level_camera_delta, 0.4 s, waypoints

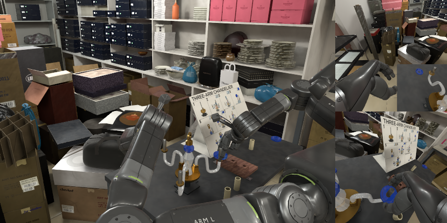R 222 527 893, -30 95 7, 25 1 97, 49, tips 15 14 124, 24 78 125, 6 78 125, -10 42 56, -22 41 51. L -79 415 724, 21 86 46, 91 0 -41, 24, tips 15 -28 124, 24 -66 125, 6 -66 125, -10 -40 66, -22 -39 60. Base. Camera 666, 0 36 93, 100 -1 0

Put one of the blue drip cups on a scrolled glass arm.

R498504500501501499486t501509499i500496500m500495499r500500500l500500500 L501499500500500500501t501501500i500500500m500500500r500500500l500500500 B500500500
